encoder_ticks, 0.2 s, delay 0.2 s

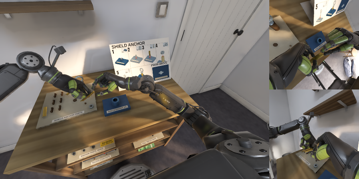R joints 36 32 -36 119 -109 36 -151, 440 32 188, -3 87 -49, 76 34 56, 8, tips 15 30 124, 15 63 125, 6 44 75, -10 40 66, -21 39 60. L joints 81 39 -69 88 114 -87 53, 431 77 160, -76 -43 -50, -65 35 68, 4, tips 18 -33 106, 19 -60 108, 6 -45 63, -10 -43 56, -22 -42 51. Torso joints 367. Base. Camera 100 -27 498, 66 -23 -71, -33 -94 0
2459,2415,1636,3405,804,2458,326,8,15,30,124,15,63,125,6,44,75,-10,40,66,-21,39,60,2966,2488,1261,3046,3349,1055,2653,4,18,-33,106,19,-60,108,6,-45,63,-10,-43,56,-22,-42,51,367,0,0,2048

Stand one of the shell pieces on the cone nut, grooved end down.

2452,2405,1636,3398,808,2450,334,8,15,30,124,15,63,125,6,44,74,-10,40,67,-21,39,59,2963,2489,1263,3045,3352,1055,2650,0,18,-36,104,20,-54,105,6,-45,62,-11,-44,55,-22,-42,50,367,0,0,2048
